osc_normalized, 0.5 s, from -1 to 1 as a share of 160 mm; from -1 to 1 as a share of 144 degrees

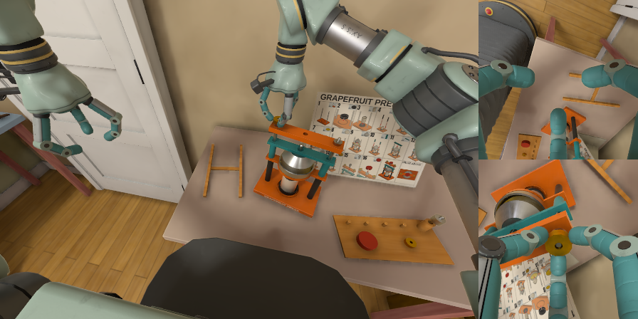R 550 -1 299, 0 0 -100, 95 32 0, 25, tips 0 -20 147, 18 11 146, -18 10 147. L 333 372 339, 1 0 -100, 64 77 0, 50, tips 0 33 133, 28 -16 134, -28 -16 134. Base. Camera 104 18 601, 67 13 -73, 20 -98 0

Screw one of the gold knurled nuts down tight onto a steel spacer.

[0.002, 0.002, -0.002, 0.000, -0.002, 0.241, 0.50, 0.000, -0.037, 0.001, 0.027, 0.018, 0.003, -0.030, 0.014, 0.003, 0.000, 0.000, 0.000, 0.000, 0.000, 0.000, 0.30, 0.000, 0.000, 0.000, 0.000, 0.000, 0.000, 0.000, 0.000, 0.000, 0.000, 0.000, 0.000]
